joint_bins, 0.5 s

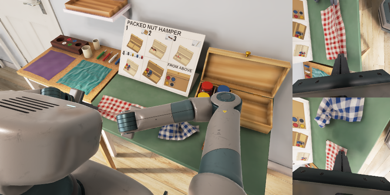R joints 77 8 -100 126 -141 95 28, 490 93 808, 54 18 -82, -84 4 -54, 2. L joints 53 79 -72 138 48 -56 -28, 499 324 811, 52 -23 -82, -84 4 -54, 2. Torso joints 624. Base. Camera 28 -169 1569, 61 26 -75, 33 -94 -5

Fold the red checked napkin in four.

128 128 128 128 128 128 128 28 128 128 128 128 129 129 127 27 128 128 128 128
